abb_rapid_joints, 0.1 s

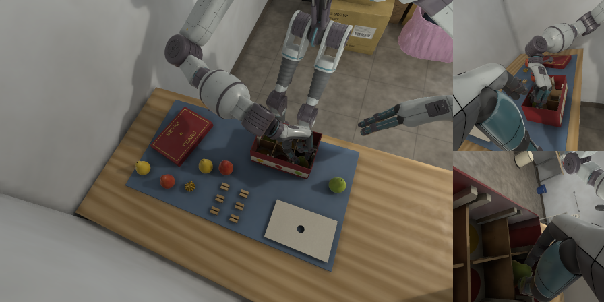R joints 72 21 -76 103 88 -55 -89, 519 228 88, 30 48 -82, -82 58 4, 10, tips 21 35 153, 24 76 154, 9 56 79. L joints -7 50 44 129 104 -86 -21, 385 401 274, -9 -33 -94, -72 67 -17, 119, tips 21 14 152, 30 -130 154, 6 -130 154. Torso joints 510. Base. Camera 930 300 965, -30 -34 -89, -55 83 -13
T_ROB_R: MoveAbsJ [71.9,21.1,-76.3,102.7,88.1,-54.7,-89.2], vmax, fine, tool0;
T_ROB_R: g_MoveTo 10.2;
T_ROB_R: Set_thumb [21.2,35.3,153.3];
T_ROB_R: Set_index [23.6,76.2,154.5];
T_ROB_R: Set_middle [8.7,55.6,78.5];
T_ROB_L: MoveAbsJ [-6.8,50.0,44.1,128.9,104.4,-85.6,-20.9], vmax, fine, tool0;
T_ROB_L: g_MoveTo 119.0;
T_ROB_L: Set_thumb [21.4,13.6,151.9];
T_ROB_L: Set_index [29.9,-129.7,153.6];
T_ROB_L: Set_middle [5.8,-130.2,154.5];
Set_torso [510.3];
Set_base [0.0,0.0,0.0];

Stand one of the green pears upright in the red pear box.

T_ROB_R: MoveAbsJ [71.8,21.1,-76.3,102.6,88.0,-54.7,-89.2], vmax, fine, tool0;
T_ROB_R: g_MoveTo 0.0;
T_ROB_R: Set_thumb [21.7,36.8,152.8];
T_ROB_R: Set_index [24.1,75.2,154.0];
T_ROB_R: Set_middle [8.6,55.4,78.4];
T_ROB_L: Set_thumb [21.3,13.5,151.9];
T_ROB_L: Set_index [29.9,-129.5,153.6];
T_ROB_L: Set_middle [5.8,-130.0,154.5];
Set_base [0.0,-0.1,0.0];
